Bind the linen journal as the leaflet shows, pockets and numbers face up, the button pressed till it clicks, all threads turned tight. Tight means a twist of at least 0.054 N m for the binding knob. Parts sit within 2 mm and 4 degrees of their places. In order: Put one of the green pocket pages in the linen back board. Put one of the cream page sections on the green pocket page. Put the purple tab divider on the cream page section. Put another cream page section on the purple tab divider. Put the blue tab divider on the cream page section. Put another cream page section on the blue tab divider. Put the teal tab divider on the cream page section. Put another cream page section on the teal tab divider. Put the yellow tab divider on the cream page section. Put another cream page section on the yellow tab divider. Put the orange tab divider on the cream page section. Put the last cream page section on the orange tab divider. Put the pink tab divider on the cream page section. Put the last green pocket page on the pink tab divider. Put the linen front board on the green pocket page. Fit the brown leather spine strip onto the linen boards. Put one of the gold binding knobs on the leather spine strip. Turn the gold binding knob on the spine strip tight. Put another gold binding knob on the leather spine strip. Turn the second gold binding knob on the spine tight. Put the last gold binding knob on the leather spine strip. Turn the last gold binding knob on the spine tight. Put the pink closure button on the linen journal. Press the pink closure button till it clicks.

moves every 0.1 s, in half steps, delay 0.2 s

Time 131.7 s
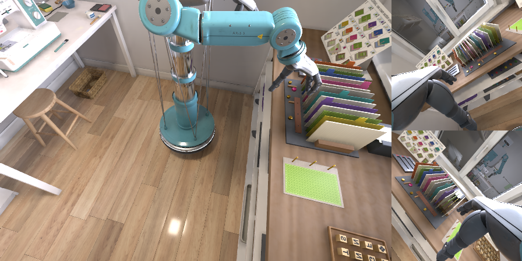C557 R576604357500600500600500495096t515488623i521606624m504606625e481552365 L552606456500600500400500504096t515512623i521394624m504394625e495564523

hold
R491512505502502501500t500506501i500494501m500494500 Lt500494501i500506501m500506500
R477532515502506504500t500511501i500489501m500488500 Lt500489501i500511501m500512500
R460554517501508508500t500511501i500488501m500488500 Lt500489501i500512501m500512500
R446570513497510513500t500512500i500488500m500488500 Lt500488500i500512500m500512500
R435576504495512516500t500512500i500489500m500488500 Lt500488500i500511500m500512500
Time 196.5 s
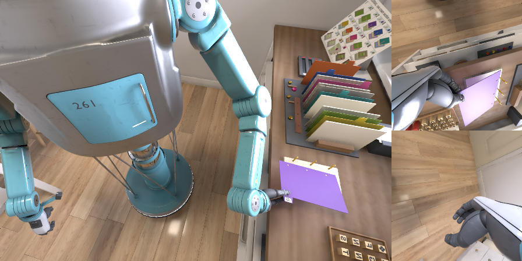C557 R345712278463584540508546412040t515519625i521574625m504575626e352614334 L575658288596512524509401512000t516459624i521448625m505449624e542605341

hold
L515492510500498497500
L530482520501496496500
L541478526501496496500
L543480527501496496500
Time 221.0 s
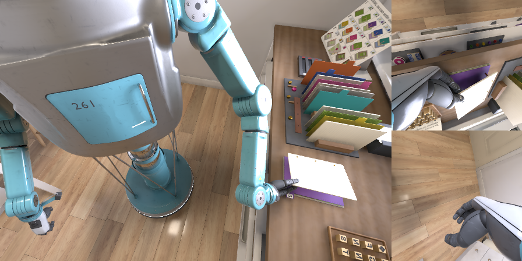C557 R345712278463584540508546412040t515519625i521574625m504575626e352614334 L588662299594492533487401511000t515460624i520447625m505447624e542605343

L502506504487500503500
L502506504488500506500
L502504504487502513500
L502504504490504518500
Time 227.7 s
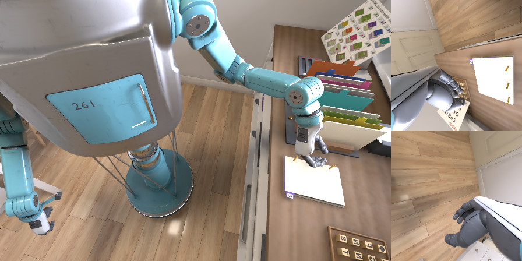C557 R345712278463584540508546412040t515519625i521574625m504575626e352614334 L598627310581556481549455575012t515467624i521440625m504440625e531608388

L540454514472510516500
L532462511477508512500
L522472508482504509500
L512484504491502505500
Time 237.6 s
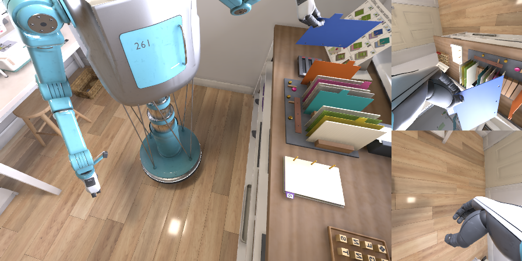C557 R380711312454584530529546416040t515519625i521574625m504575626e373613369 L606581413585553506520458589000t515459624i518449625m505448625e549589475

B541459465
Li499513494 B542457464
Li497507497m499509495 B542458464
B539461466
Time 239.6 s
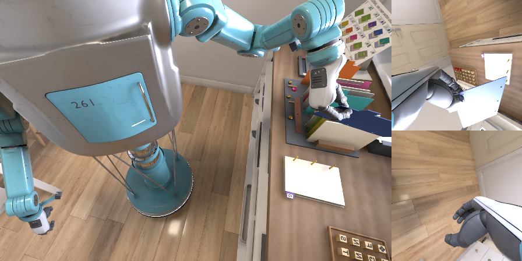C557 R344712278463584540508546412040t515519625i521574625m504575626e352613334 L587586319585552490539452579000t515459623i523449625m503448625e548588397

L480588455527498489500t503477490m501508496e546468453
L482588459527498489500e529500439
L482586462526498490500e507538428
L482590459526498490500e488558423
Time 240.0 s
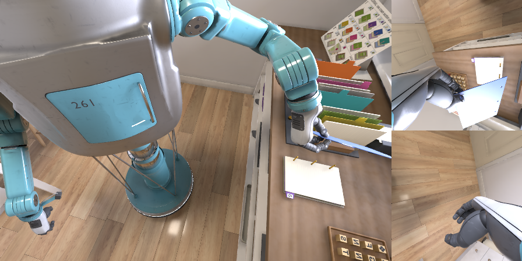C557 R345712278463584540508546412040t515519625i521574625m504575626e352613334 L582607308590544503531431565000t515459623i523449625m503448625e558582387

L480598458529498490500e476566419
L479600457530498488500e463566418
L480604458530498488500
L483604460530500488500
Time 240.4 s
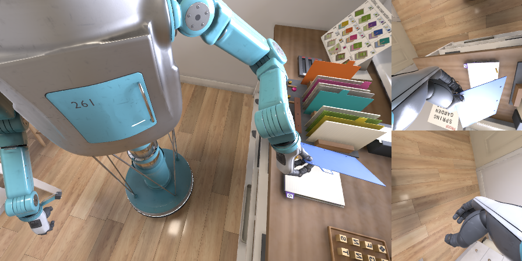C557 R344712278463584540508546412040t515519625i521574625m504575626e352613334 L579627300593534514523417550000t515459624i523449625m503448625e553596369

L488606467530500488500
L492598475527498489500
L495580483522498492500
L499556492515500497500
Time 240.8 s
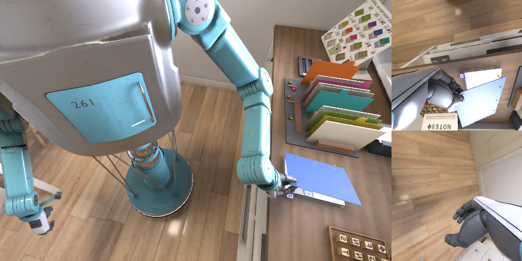C557 R344712278463584540508546412040t515519625i521574625m504575626e352613334 L576649292595521522514406530000t515459624i523449625m503448625e543606353

hold
L499508502
hold
Lt504477490i497514494
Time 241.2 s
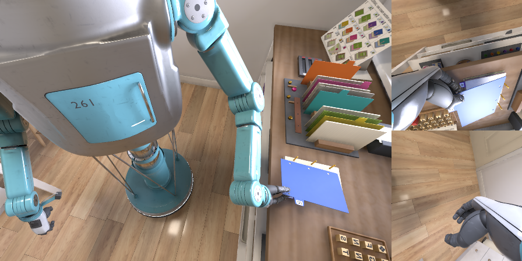C557 R344712278463584540508546412040t515519625i521574625m504575626e352613334 L576658290596516525511403521000t515459624i523449625m503448625e539607348

hold
L502500501
L503500503
hold
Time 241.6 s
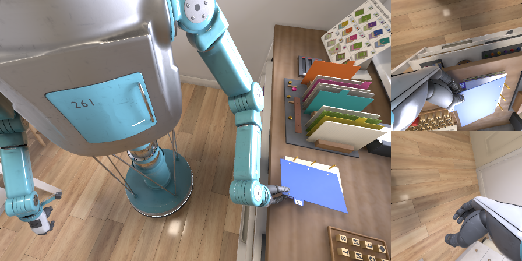C557 R344712278463584540508546412040t515519625i521574625m504575626e352613334 L576658291596516524511403521000t516460624i523449625m503448625e540607348

hold
hold
L512488510498496496500
L527478517495494493500
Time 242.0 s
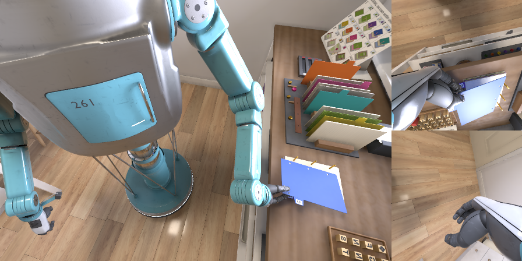C557 R344712278463584540508546412040t515519625i521574625m504575626e352613334 L576659291596516524511403521000t516460624i524450625m503448625e540607349

L538476523492494494500
L541480526494496495500
L541492526
L535506521498498499500
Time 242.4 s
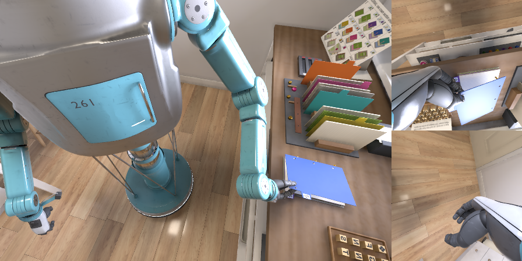C557 R344712278463584540508546412040t515519625i521574625m504575626e352613334 L582654295595514527507404525000t516460624i524450625m503448625e543606352

L521520512
L506524505
L500518500
hold
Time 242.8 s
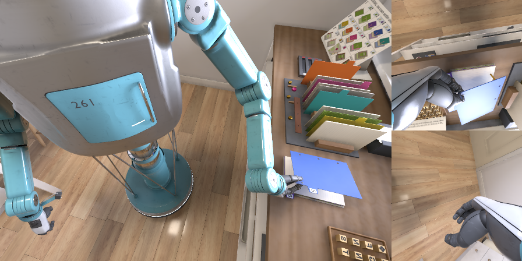C557 R344712278463584540508546412040t515519625i521574625m504575626e352613334 L588656299595513528506404526000t516460624i524450625m503448625e545604356

hold
hold
L497508500501500498500t503476489i496514493m501508496
L497516500
L498518499500500497500
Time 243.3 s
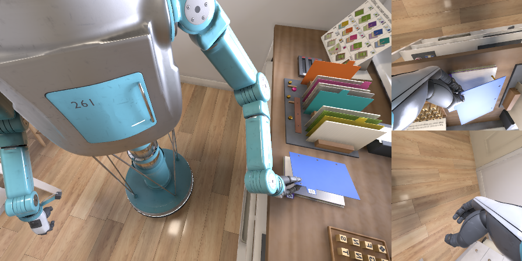C557 R344712278463584540508546412040t515519625i521574625m504575626e352613334 L588658299595513528506404527000t516460624i524450625m503448625e545604355

L501514498
L498512499497500500500
L497512500496500502500
L499512502493500502500
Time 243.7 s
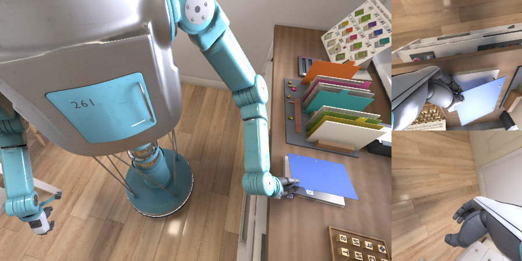C557 R344712278463584540508546412040t515519625i521574625m504575626e352613334 L588661298595512528504404526000t516460624i522450625m503448625e543606354

L502510504489502504500
L502510504490502502500
L503512503493500502500
L502510501
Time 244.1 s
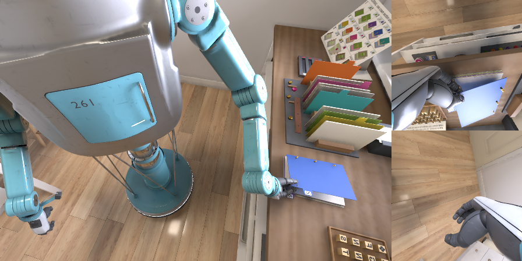C557 R344712278463584540508546412040t515519625i521574625m504575626e352613334 L588664299595516527506406532000t515460624i522450625m503448625e543606356

hold
hold
hold
Lt502487495i499508497m501505498
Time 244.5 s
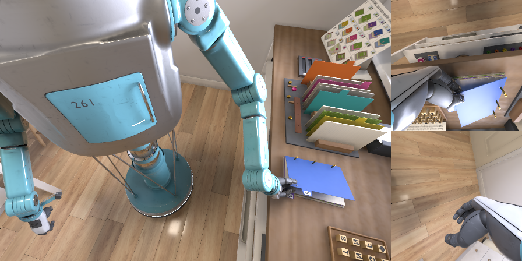C557 R344712278463584540508546412040t515519625i521574625m504575626e352613334 L588666299595517527507406534000t515460624i522450625m503448625e543606357

Lt499500500i500501500m500501500
L500498500t500501500i500499500m500499500
Lt500501500i500498500m500498500
Lt500501499i500498499m500497499
Lt500502500i500497500m500497500
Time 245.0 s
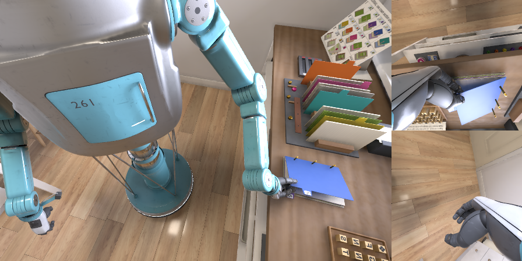C557 R344712278463584540508546412040t515519625i521574625m504575626e352613334 L588665299595517527507406534000t515462624i522448625m503447626e543606357

Lt500505500i500493500m500494500
Li499493500
Lt500502500m501497500
hold
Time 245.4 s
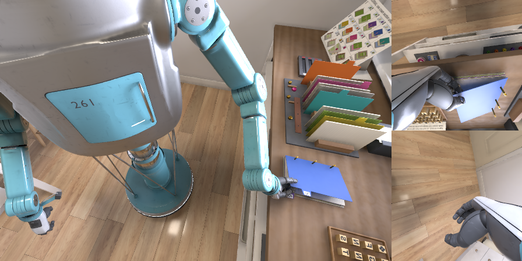C557 R344712278463584540508546412040t515519625i521574625m504575626e352613334 L588665299595517527507406534006t515464624i522444625m503443625e543606357

hold
hold
L481500492
L463500482
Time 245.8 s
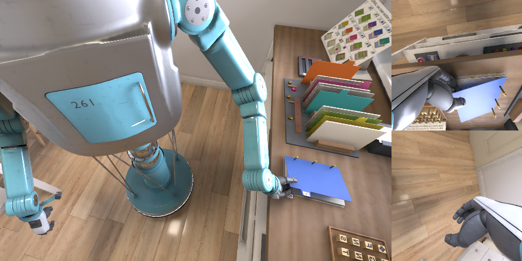C557 R344712278463584540508546412040t515519625i521574625m504575626e352613334 L588665299595517527507406534012t515466624i521440625m504440625e543606357

L449494477
L445484476497500500500
L447462477492504506500
L448438478486510511500
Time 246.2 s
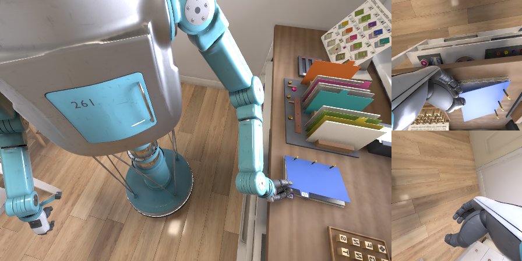C557 R344712278463584540508546412040t515519625i521574625m504575626e352613334 L581665296595517527507406534012t515466624i521439625m504440625e540608354

L452422479479512516500
L455414476475514518500
L456412475474514520500
L459412474474514520500
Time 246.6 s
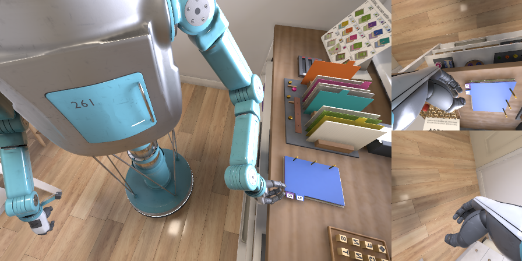C557 R344712278463584540508546412040t515519625i521574625m504575626e352613334 L570653291595527519517411543012t515466624i521439625m504440625e542607358

L459412474476514519500
L458412476476514519500
L459410474474514520500
L457412473474514520500
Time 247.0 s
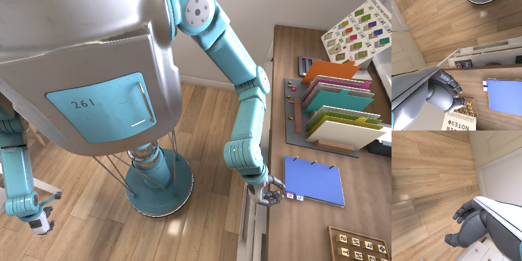C557 R344712278463584540508546412040t515519625i521574625m504575626e352613334 L560635284590543501535425556012t515466624i521439625m504440625e546604362

L459414474474516520500
L461418476475514518500
L468432479480512515500
L477452484486508511500
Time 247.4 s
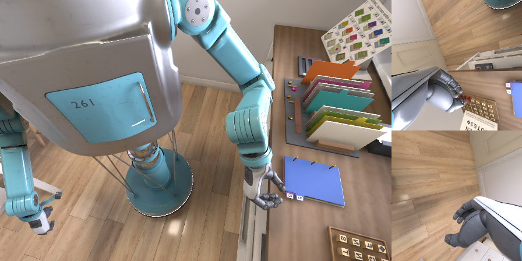C557 R344712278463584540508546412040t515519625i521574625m504575626e352613334 L550616278582554482552444564012t515466624i521439625m504440625e548601360

L489474491492504506500
L497492497
hold
hold
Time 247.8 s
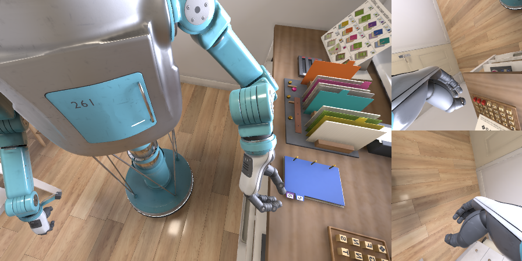C557 R344712278463584540508546412040t515519625i521574625m504575626e352613334 L545605274575559470560456567012t515466624i521439625m504440625e549600357

hold
B499501501
B496504504
B490511511
B484519520
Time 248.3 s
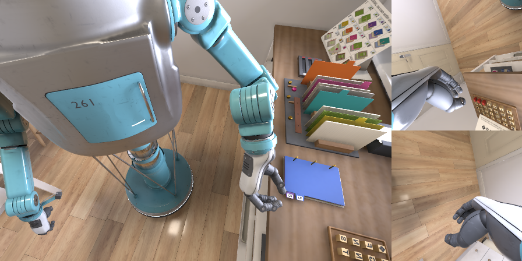C557 R345712278463584540508546412040t515519625i521574625m504575626e352613335 L546605275576559471560456567012t515466624i521439625m504440625e550601359

B477526528
B471531534
B465536540
B461541545
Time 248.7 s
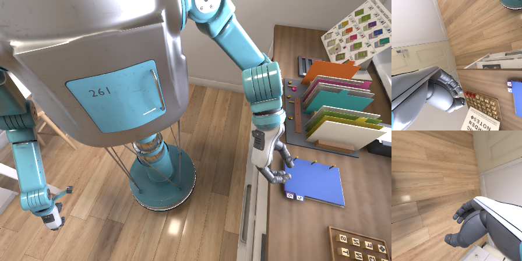C557 R358712284460584537516546413040t515519625i521574625m504575626e360613341 L558605298578559477554456572012t515466624i521439625m504440625e555601381

B458544549
B456546551
B455547552
B455547552
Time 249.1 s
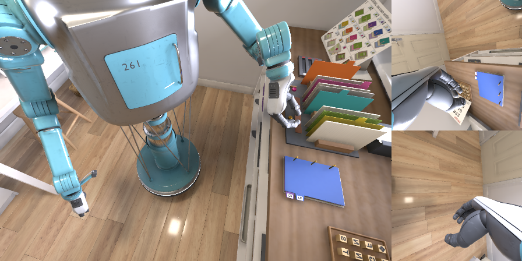C557 R377712296455584531527546415040t515519625i521574625m504575626e370613350 L574605336580559487545456578012t515466624i521439625m504440625e559600412

B457545550
B459543547
B463539544
B467534539
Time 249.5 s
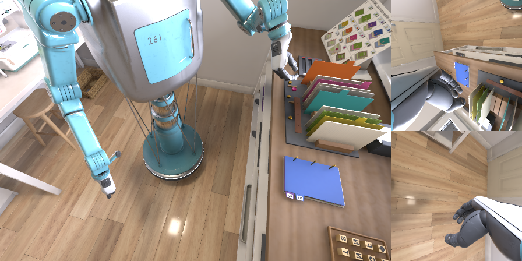C557 R400712316450584523541546421040t515519625i521574625m504575626e385613371 L587605390581559501530456585012t515466624i521439625m504440625e559600468

B473529532
B479523525
B485516518
B492509510
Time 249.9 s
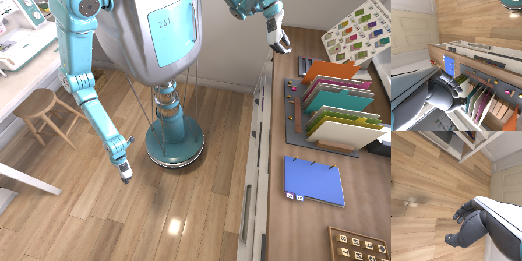C557 R412711329448584517549546426040t515519625i521574625m504575626e391613382 L590605423580559510521456587012t515466624i521439625m504440625e553600497

hold
hold
hold
hold
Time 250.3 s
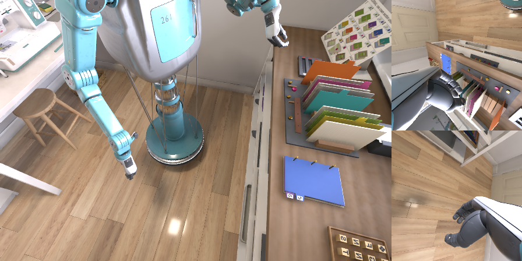C557 R414712331448584517551546427040t515519625i521574625m504575626e392613384 L590605427580559511519456588012t515466624i521439625m504440625e552601502

hold
L525510497492504501500
L552524491483508502500
L573536490476512504500
